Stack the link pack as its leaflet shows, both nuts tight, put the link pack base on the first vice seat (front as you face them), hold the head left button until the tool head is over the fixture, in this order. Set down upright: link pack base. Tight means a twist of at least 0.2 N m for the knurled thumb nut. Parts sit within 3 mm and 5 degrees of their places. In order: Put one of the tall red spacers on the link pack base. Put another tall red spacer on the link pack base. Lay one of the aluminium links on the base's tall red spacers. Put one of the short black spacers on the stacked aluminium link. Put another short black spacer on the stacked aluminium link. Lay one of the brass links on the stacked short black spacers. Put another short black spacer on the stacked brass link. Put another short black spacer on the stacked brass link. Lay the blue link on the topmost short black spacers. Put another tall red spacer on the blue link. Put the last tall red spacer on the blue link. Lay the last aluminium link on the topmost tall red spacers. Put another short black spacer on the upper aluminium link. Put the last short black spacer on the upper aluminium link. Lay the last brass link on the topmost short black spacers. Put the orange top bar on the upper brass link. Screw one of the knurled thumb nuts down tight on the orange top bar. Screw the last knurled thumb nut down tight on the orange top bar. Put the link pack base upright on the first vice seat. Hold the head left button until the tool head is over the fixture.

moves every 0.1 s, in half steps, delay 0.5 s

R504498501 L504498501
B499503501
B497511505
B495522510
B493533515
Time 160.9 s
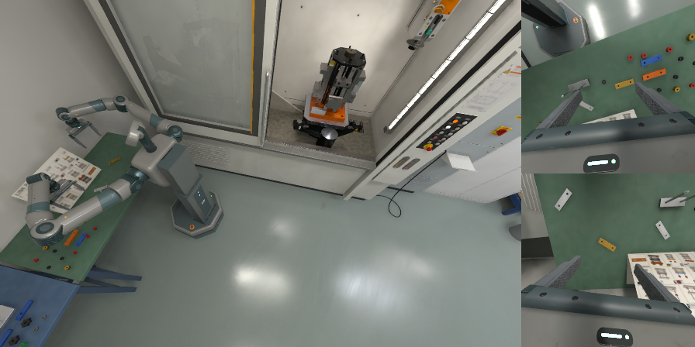C558 R188796498500600500462500407128e257741546 L213804377500600500463500407128e263739308

B490543519
B488550522
B486555525
B486558526
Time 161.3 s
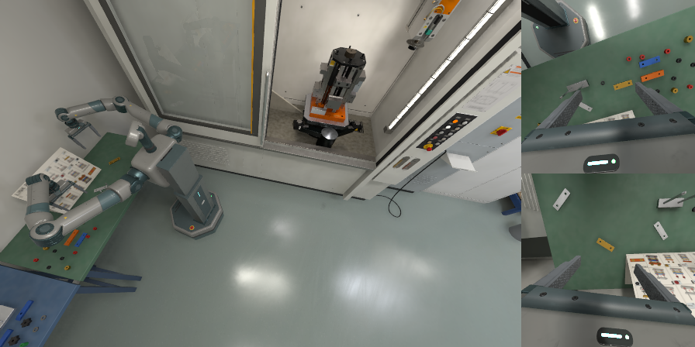C558 R187796492500600499464500407128e255741540 L213803371500600500464500407128e264739302

B486558526
B486556526
B487553524
B489547521
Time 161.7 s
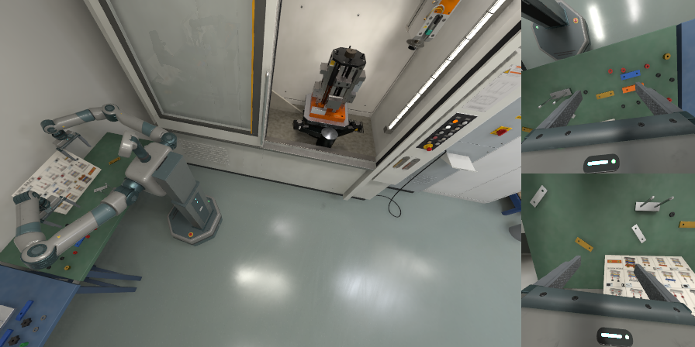C558 R181796458500600500470500405128e246741513 L215804340500600500470500405128e271739275

B490539518
B493529514
B496518509
B498507504
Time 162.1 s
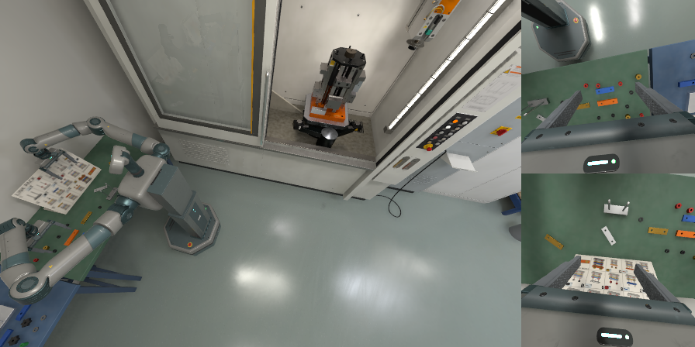C558 R177796420500600500477500403128e238741480 L221804305500600500478501403128e281739245

hold
hold
hold
hold
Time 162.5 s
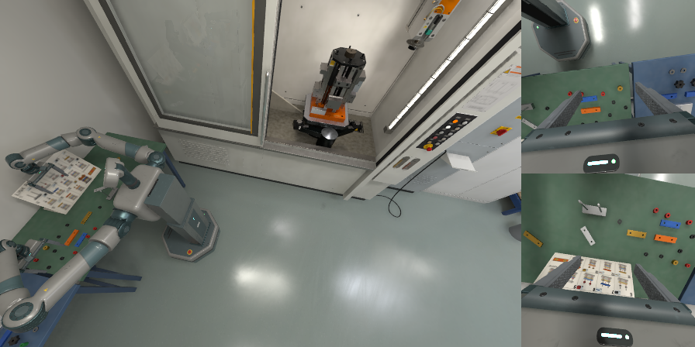C558 R177796399500600501482501402128e235741462 L225804286500600501482501402128e288738230

hold
hold
hold
hold
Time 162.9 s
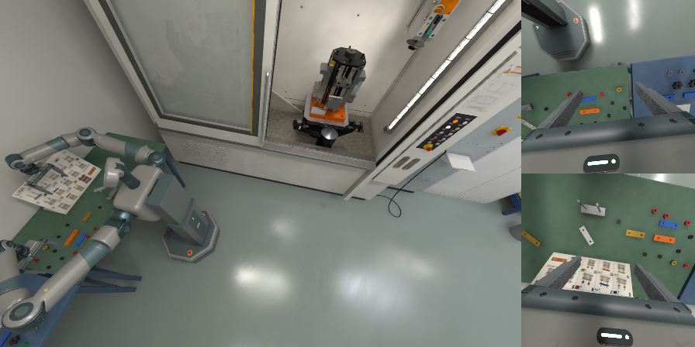C558 R177796401500600500482500402128e235741462 L225803287500600500482500402128e288738229

hold
L502498500
hold
hold
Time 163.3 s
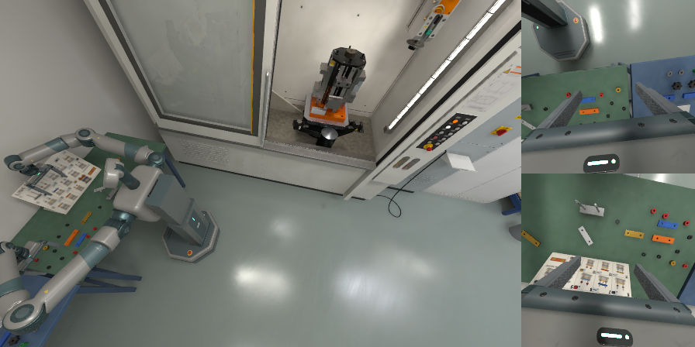C558 R177796399500600500482500402128e235741461 L225804286500600500482500402128e288739229

hold
hold
L500500502500500502500
L494502501501500504500
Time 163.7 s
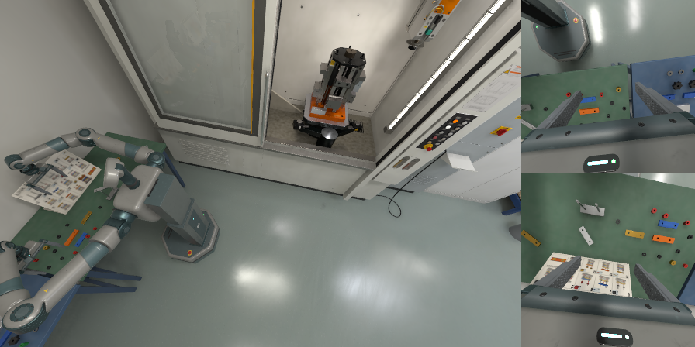C558 R177796400500600500482500402128e235741461 L225804286500600500482500402128e288739229

L485506501504500509500
L477510504506500511500e502516492
L467514504507502516500e504520491
L458518506508502520500e504522491
L447520508509502524500e505532487
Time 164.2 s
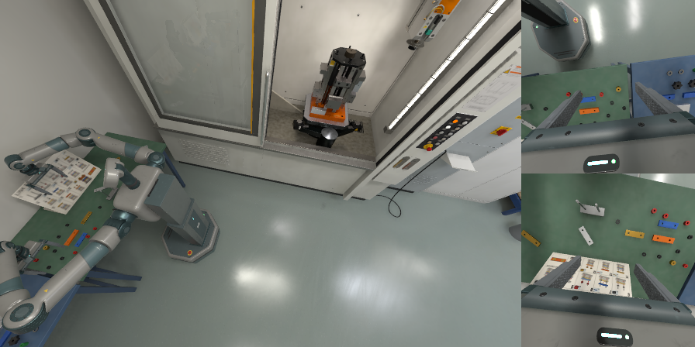C558 R177796400500600500482500402128e235741461 L225804286499600500482500402128e288739229

L439520510513504529500e505540485
L430520515514504533500e503546484
L423520517515506538500e503556482
L418516525516508542500e499564484
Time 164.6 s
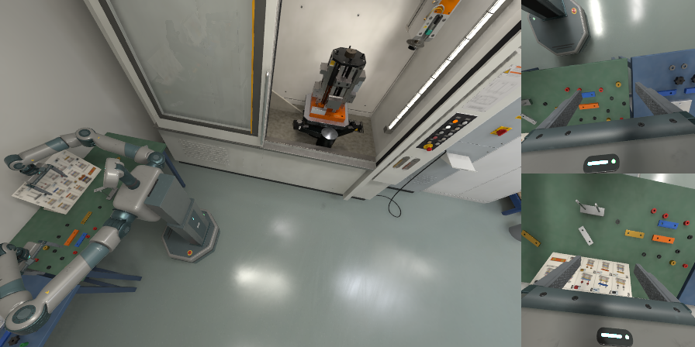C558 R177796400500600500482500402128e235741461 L220806287492600504481503402128e289742227

L411512529517510546500e499570484
L407506537517514550500e497572485
L404496544518518554500e492574490
L402484552515520558500
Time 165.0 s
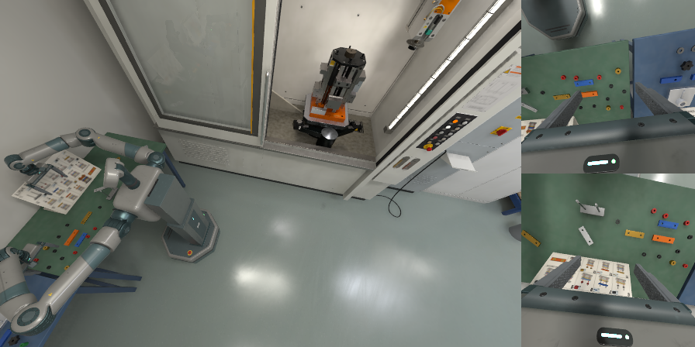C558 R177796400500600500482500402128e235741461 L209810288476596512479506403128e290749225

L406470555510524561500e487570493
L415456557506528564500e489560496
L428442553497530567500e493548496
L441430552493532568500e496534497
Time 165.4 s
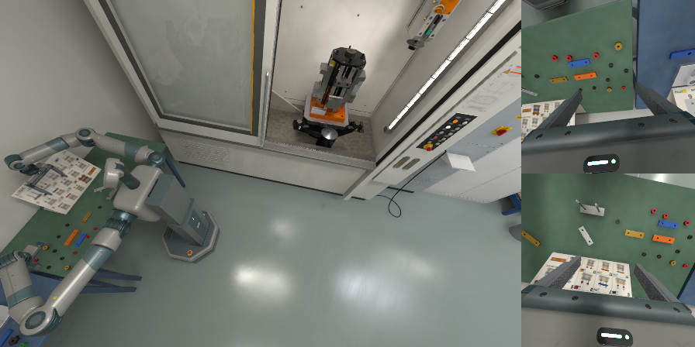C558 R177796400500600500482500402128e235741461 L194812293454586522470509405128e290759223

L453422552486534569500e496524499
L465416554482536570500e496518499
L476412559480538571500e496516499
L490406563475540575500e496516497
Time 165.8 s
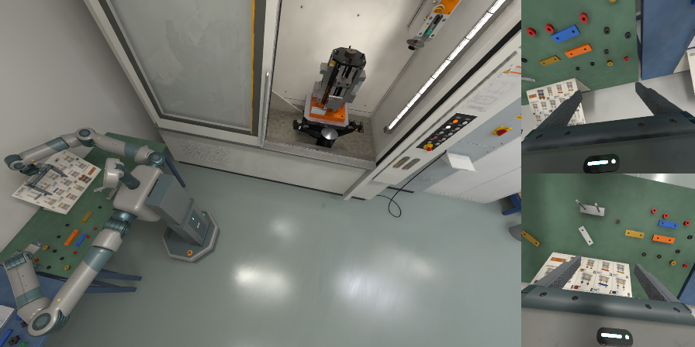C558 R177796400500600500482500402128e235741461 L179807301432565534455499411128e288769222

L503404570472542578500e496516497
L518406575470546582500e494516501
L535414582467548583500e492516500
L552424588463550582500e490516500
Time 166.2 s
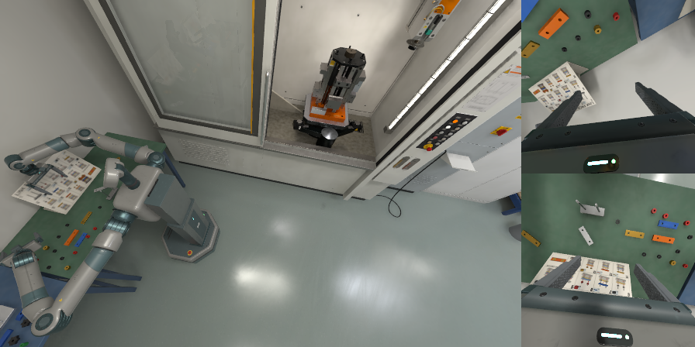C558 R177796400500600500482500402128e235741461 L172794309420541543444472422128e288772222

L570436591461550582500e487516502
L585452594459552582500
L599470595459554582500
L610484593457558581500
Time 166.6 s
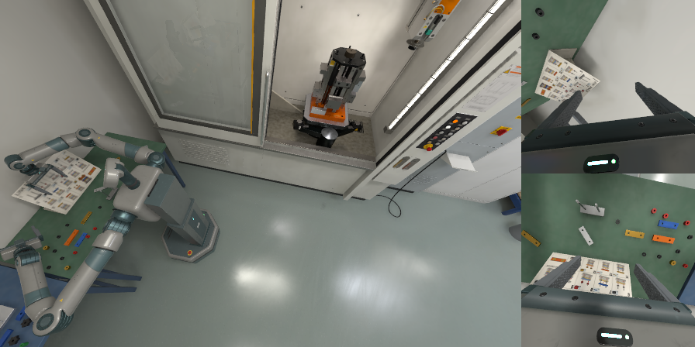C558 R177796400500600500482500402128e235741461 L173780320420514558447437443128e288774222

L613496590457558583500e472522507
Re497500493 L614508586457560583500e461516511
Re497500493 L610518581457562581500e448512516
L609530577455566585500e437510520
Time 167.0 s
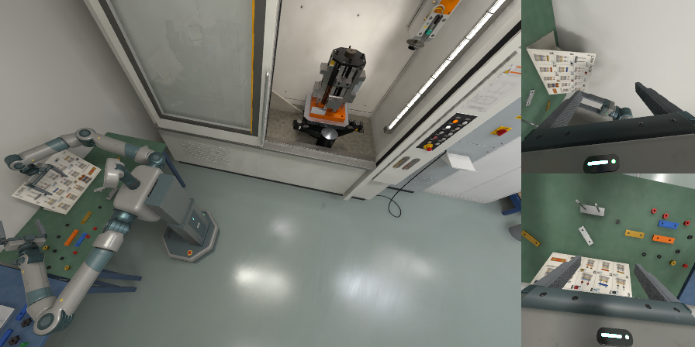C558 R177796400500600500482500402128e235741461 L184771335437497578471408473128e287776222

Re501502496 L618546574449574594500e426500526
L621566569441580601500e417494528
L614588553436582599500e414486532
Re497500493 L594602529434578595500e418474533
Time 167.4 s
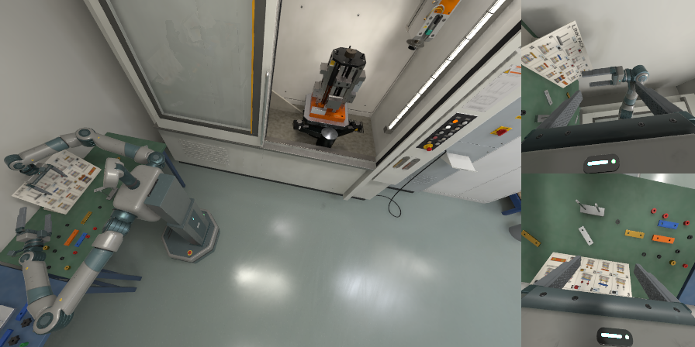C558 R177796400500600500482500402128e235741461 L199771347462495592505400496128e283779223

L567604503437568579500e430468533
L540600481442558568500e439468531
L523594466443554560500e446466528
L507590453444550556500e449462529
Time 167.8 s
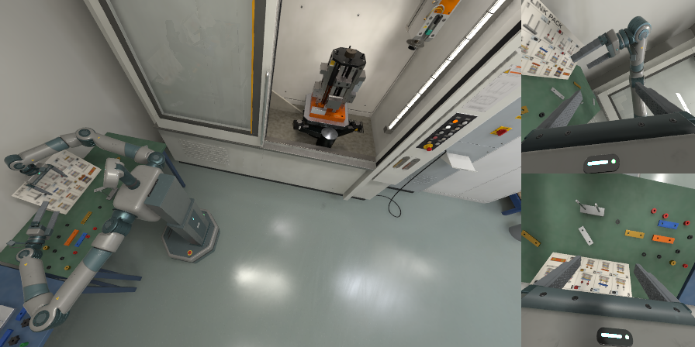C558 R177796400500600500482500402128e235741461 L214778356495509599548413510128e274779226

L494582440443546552500e453458530
L481574431444542548500e460456527
L472562423442538544500e462458527
L465550418444536538500e467456524
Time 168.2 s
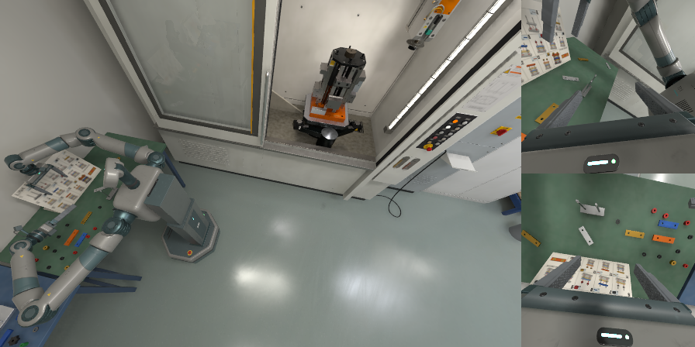C558 R177796400500600500482500402128e235741461 L223795355517544588583445511128e264774230

L460538415446532534500e468456526
L458526414447528532500e475452524
L458516414449524529500e477456524
L457506418452520525500e482460519
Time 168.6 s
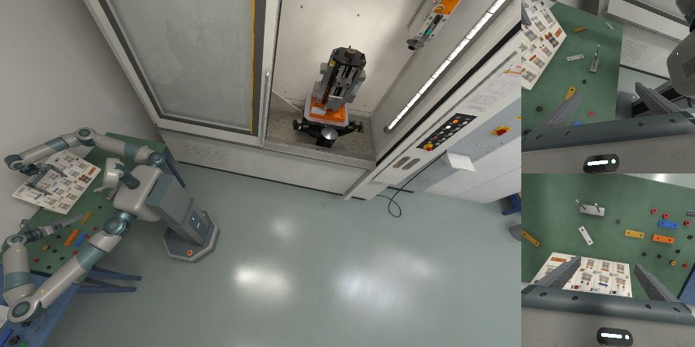C558 R177796400500600500482500402128e235741461 L221808345520573566596472502128e258768234

L458498422457518522500e484462519
L461492427460514519500e486464518
L466488434464512515500e489468516
L471484441469510514500e491470515
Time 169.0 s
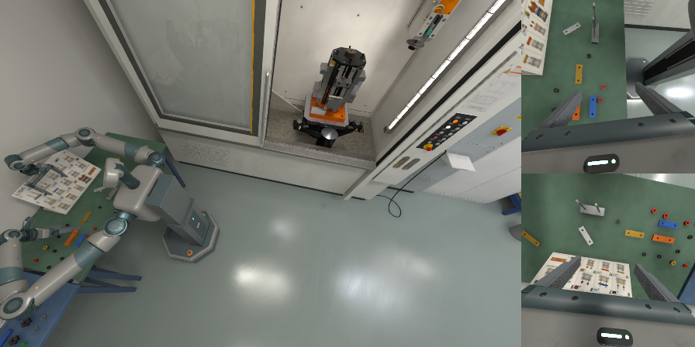C558 R177796400500600500482500402128e235741461 L214813331514591539599488491128e255761237

L477484451473508511500
L481484460478506510500
L486488469482504509500
L492490480487502506500
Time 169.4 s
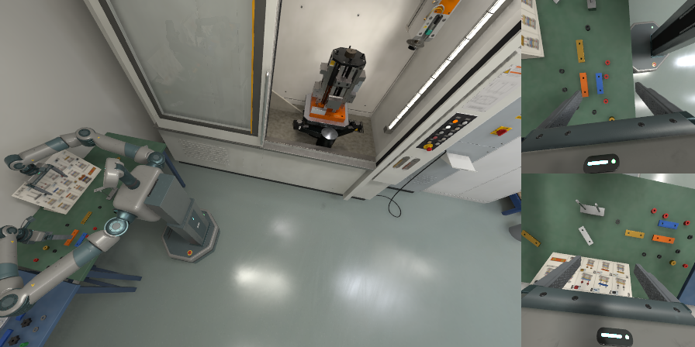C558 R177796400500600500482500402128e235741461 L207813319506598517599496484128e253756239

L496492487
hold
hold
hold
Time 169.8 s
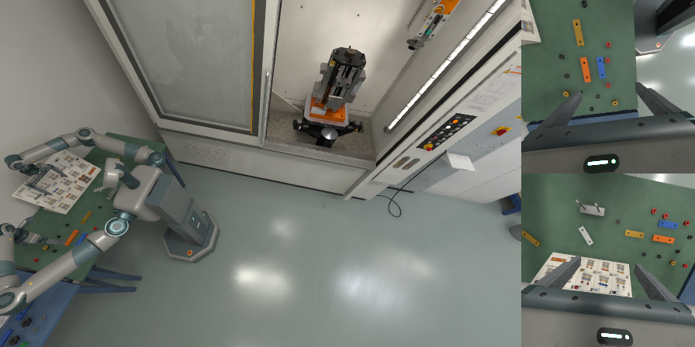C558 R177796400500600500482500402128e235741461 L203811311501600504598499481128e252752241

hold
L502498502
hold
L503496505
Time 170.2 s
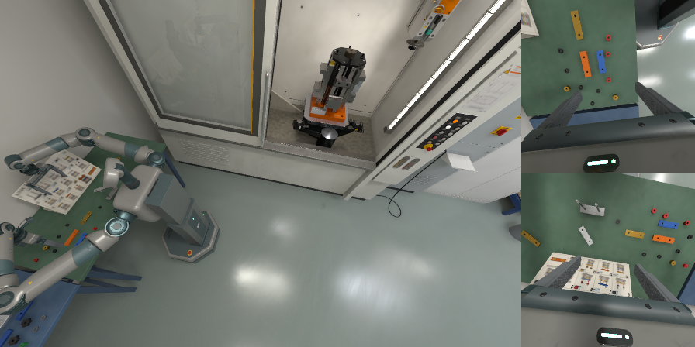C558 R177796400500600500482500402128e235741461 L203810310500600500598500480128e252752241

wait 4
R517508526500504500460 L502526498500502500460
R532520553500510500460 L502556492500502500460
R546534585500514500460 L500592488498502500460e500534490
R557542603500518500460 L501614486498500502460e503542486
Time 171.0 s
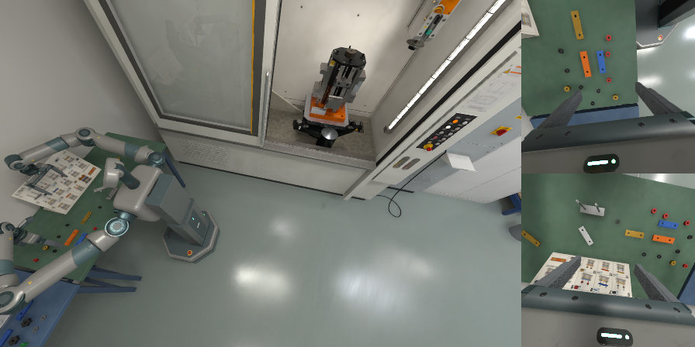C558 R177796400500600500482500402128e235741461 L203810310500600500598500480128e252752241

R565548615498520500460 L499626484500500502461e502546488
R571550618498520500489 L500632480e502550488
R570552620498520500500 L500632478
R572550620500520498500 L500626480
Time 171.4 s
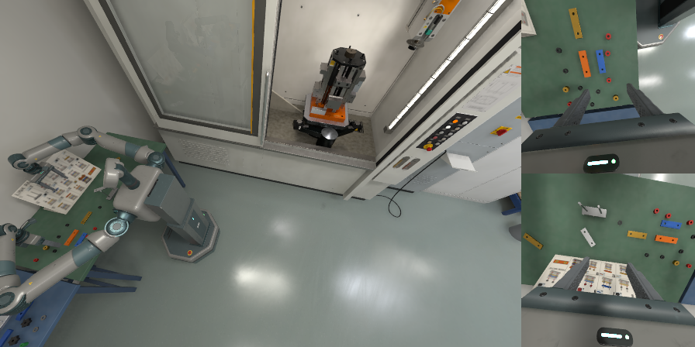C558 R180798406500600501478500402086e236741470 L203817309500600500598500480076e252755240

R570552622500522498500 L501608484
R570552622500522498500 L500586488
R570552622500522498500 L502554492
R572552622500522498500
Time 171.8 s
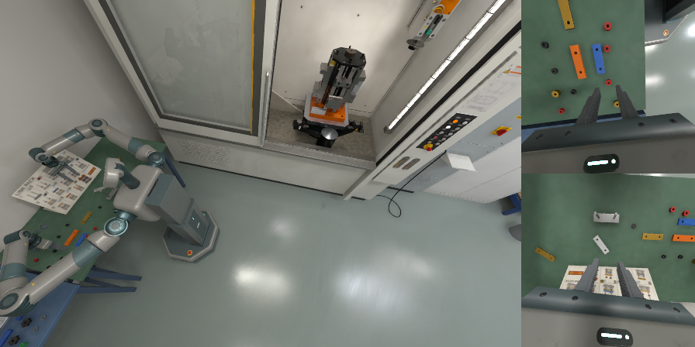C558 R190806424499600500468499405044e243745491 L202838306500600500598500480037e253762238

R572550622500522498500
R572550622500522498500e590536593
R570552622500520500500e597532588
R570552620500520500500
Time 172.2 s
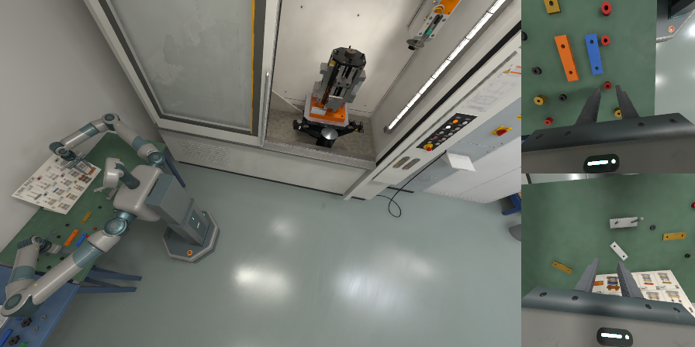C558 R200815443499600500456500410044e254750510 L202853303500600500598500480037e253768237

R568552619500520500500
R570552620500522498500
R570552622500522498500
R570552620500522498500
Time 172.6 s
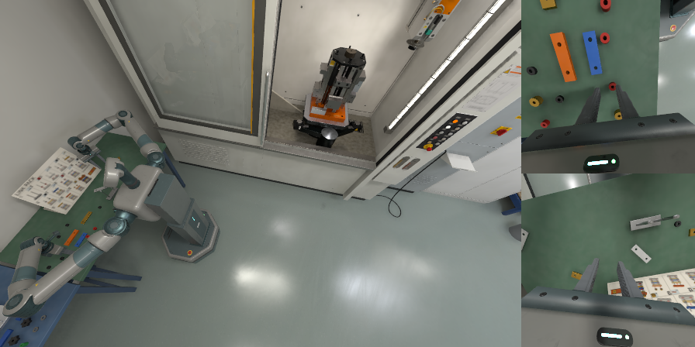C558 R211823463500600500446500416044e268756526 L202855303500600500598500480037e253769237

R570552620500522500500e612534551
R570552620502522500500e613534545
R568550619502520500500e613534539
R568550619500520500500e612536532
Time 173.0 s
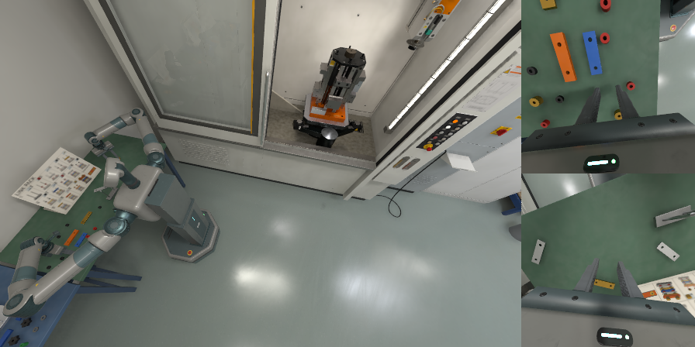C558 R221832482500600500437500423044e285762538 L202855303500600500598500480037e253769237

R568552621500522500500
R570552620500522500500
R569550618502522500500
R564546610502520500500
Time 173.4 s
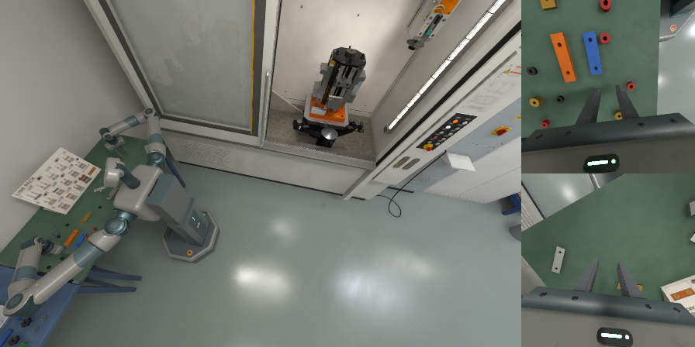C558 R232840501500600500428499431044e304768546 L202855303500600500598500480037e253769237

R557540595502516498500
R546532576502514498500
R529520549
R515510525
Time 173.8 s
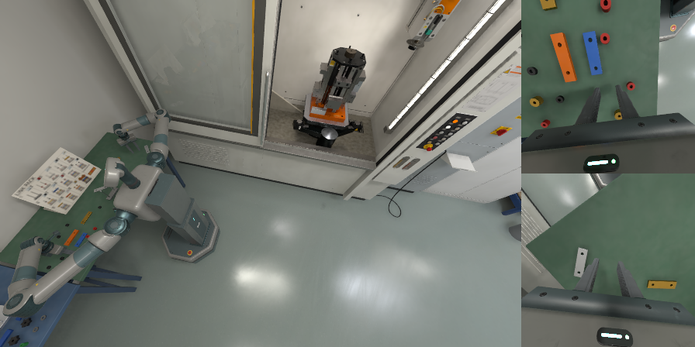C558 R242849520499600499420499440044e322774550 L202855303500600500598500480037e253769237

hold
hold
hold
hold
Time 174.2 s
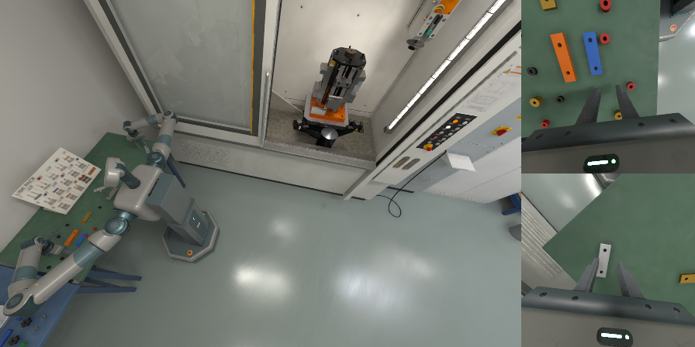C558 R249855534500600500416500446044e332777551 L202855303500600500598500480037e253769237

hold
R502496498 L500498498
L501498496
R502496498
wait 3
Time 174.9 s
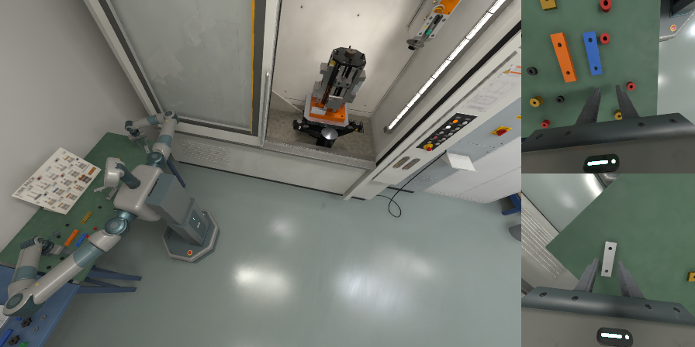C558 R250855535500600500415500447044e333777551 L202855303500600500598500480037e253769237

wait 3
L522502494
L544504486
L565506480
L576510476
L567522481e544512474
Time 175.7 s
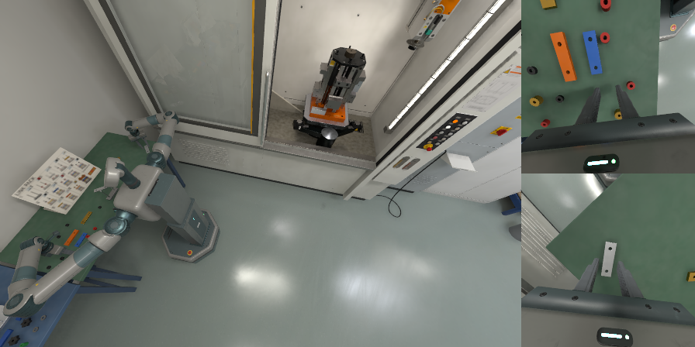C558 R250855535500600500415500447044e333777551 L202855303500600500598500480037e253769237

R502498498 L552534486
L530538492
L515538495
L509526498
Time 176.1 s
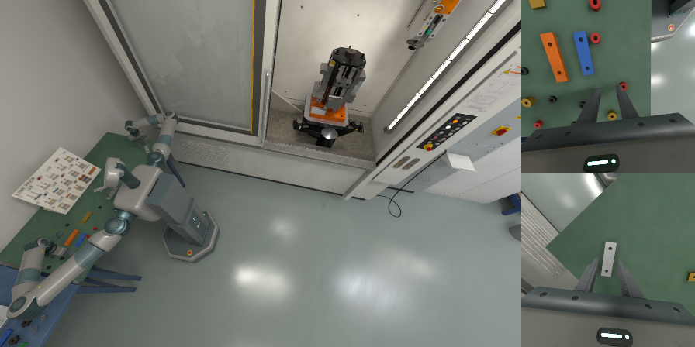C558 R250855535500600500415500447044e333777551 L210856301499600500598501480037e259771233

L504514499
hold
L502500498498500500475
hold
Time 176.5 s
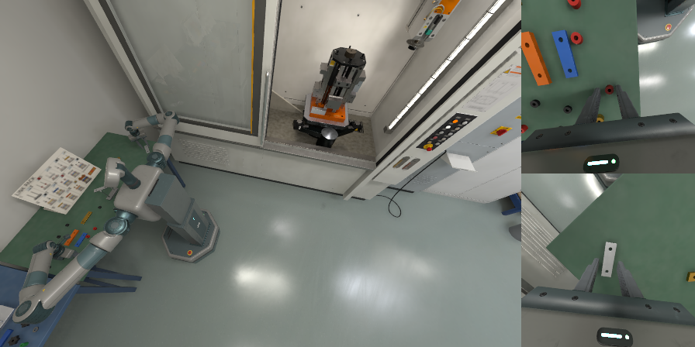C558 R250855535500600500415500447044e333777551 L216861299500600500598500480037e263773231

hold
L502500500
hold
L502500500502500500492
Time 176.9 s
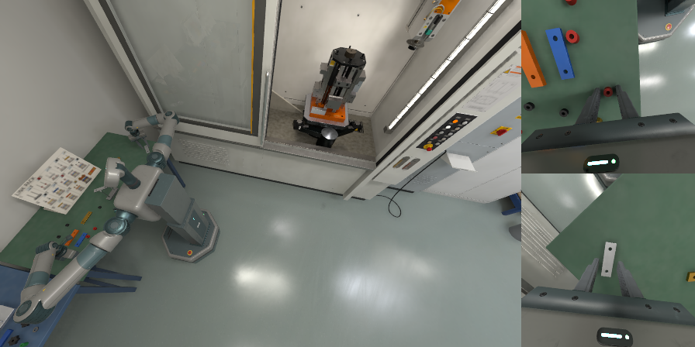C558 R250855535500600500415500447044e333777551 L216863299500600500598500480025e263773231

hold
hold
L502500498500500500500
hold
hold
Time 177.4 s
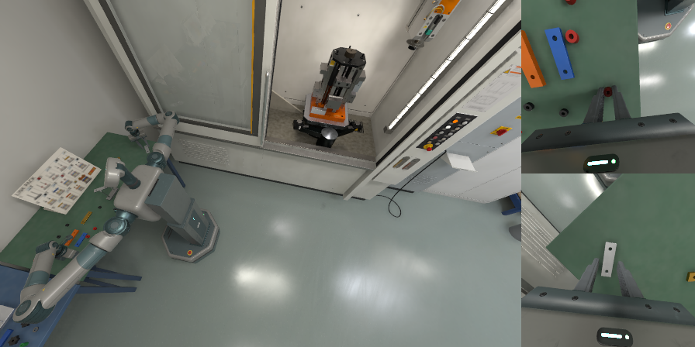C558 R250855535500600500415500447044e333777551 L216863299500600499598500480019e262773231

L500472508
L500448522
L495432556
R502498500 L492432590
L489442618e395452575
L488452632e386446590
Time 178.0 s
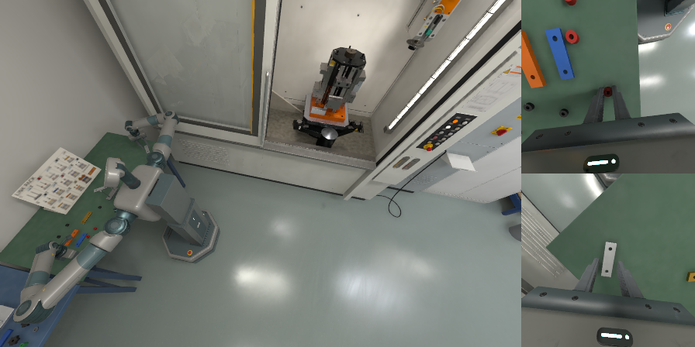C558 R250855535500600500415500447044e333777551 L216863299500600500598500480019e262773231

L489460638e386448600
L489464640e391452609
L490466643e395458618
L488466642e402462625
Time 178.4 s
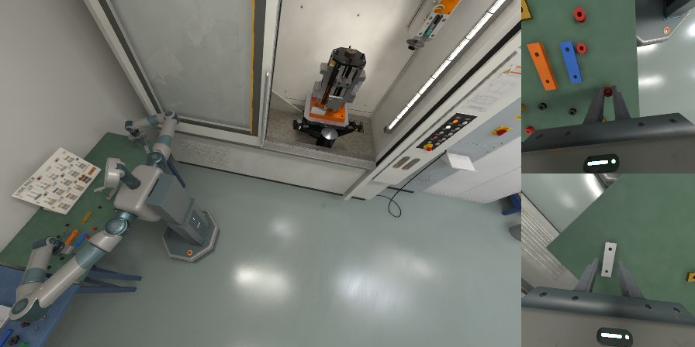C558 R250855535500600500415500447044e333777551 L215853308500600500598500480019e253768237

L490468643e412462625
L490466643
L489466640
L489466640
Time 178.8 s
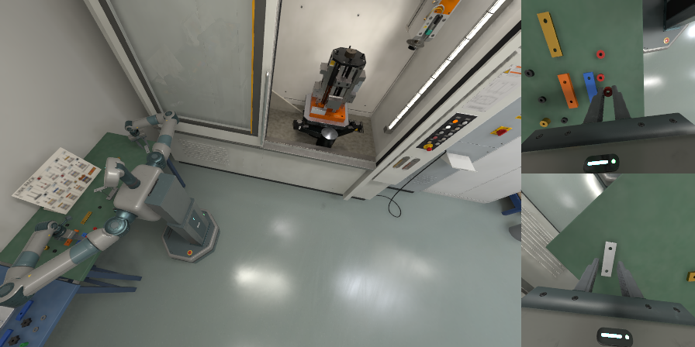C558 R250855535500600500415500447044e333777551 L213847330500600499598500480019e235760254

L489468640e446472638
L489468640
L489466640
L489466640
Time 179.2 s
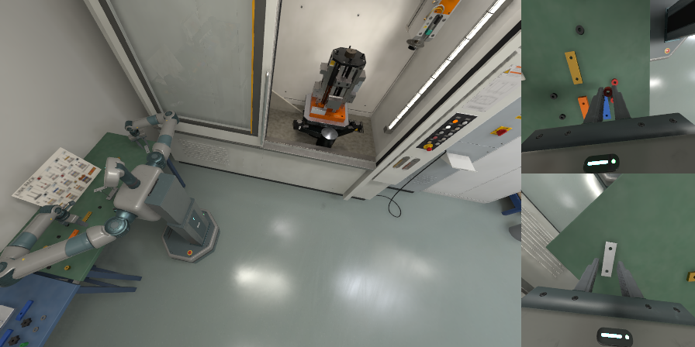C558 R250855535500600500415500447044e333777551 L210842353500600499598500480019e221754274

L489466640
L489468640e483486637
L489468637
L491470629
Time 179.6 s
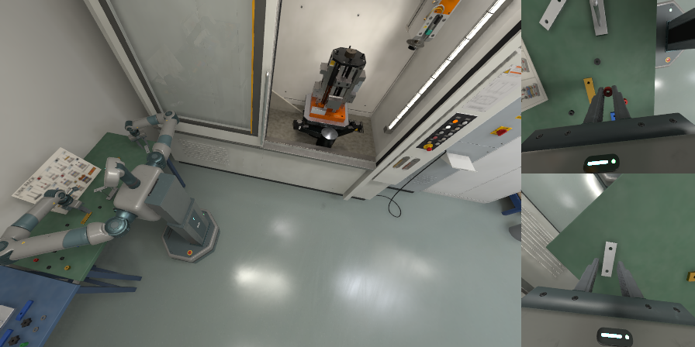C558 R250855535500600500415500447044e333777551 L208837375500600499598499480019e213749296

L492472611
L495478587
L497484555
hold
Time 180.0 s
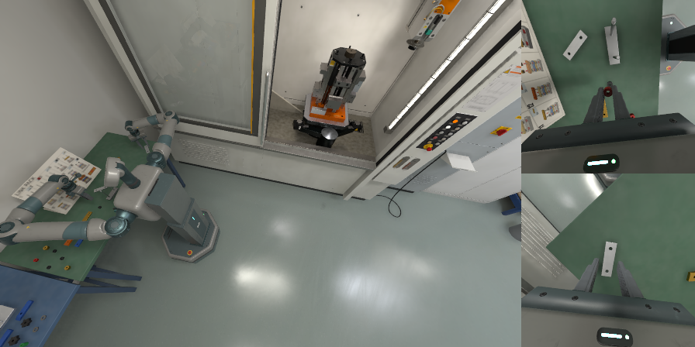C558 R250855535500600500415500447044e333777551 L205832398501600499598499480019e210747318

L500496508
hold
hold
hold
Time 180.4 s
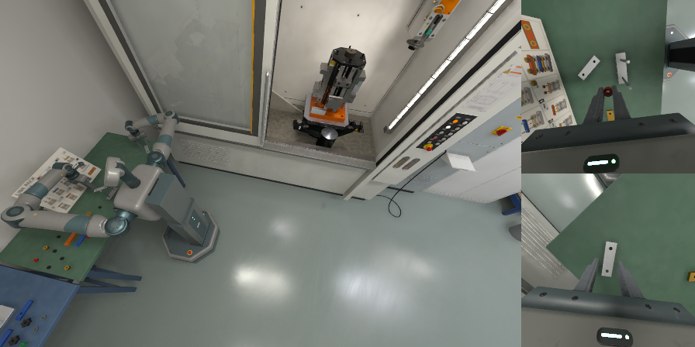C558 R250855535500600500415500447044e333777551 L204828415500600499598499480019e210746332

hold
hold
hold
L501498496
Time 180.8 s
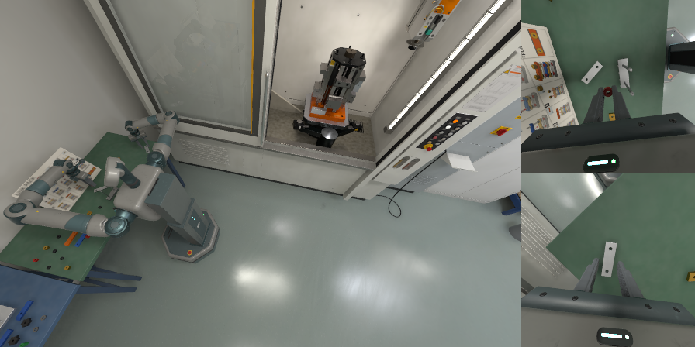C558 R250855535500600500415500447044e333777551 L204828418500600500598500479019e210746334

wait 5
L514498489
L529498479
L545498468
L554500462
L557502460
L554504462e503488474
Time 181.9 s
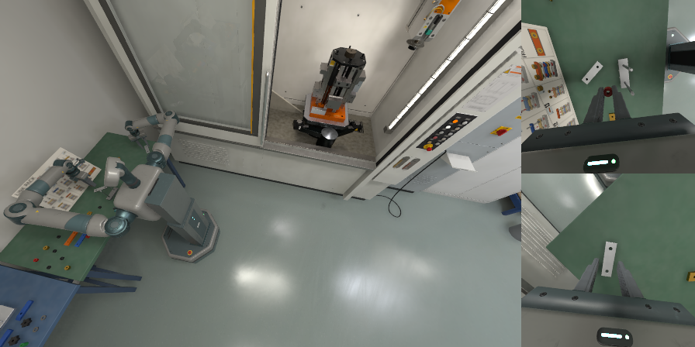C558 R250855535500600500415500447044e333777551 L204828417500600499598500480019e210746333

L547510469
L536516474
L523520484
L512520490
